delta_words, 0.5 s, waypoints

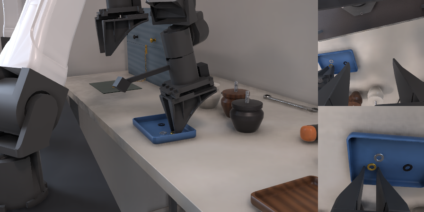R 26 251 720, 20 98 8, -35 0 94, 21. L -128 102 854, 5 100 -1, -31 3 95, 75. Camera 268, -1 27 96, 100 3 0

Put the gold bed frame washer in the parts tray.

R left 5 up 41 near 8 L right 0 tipaway 0
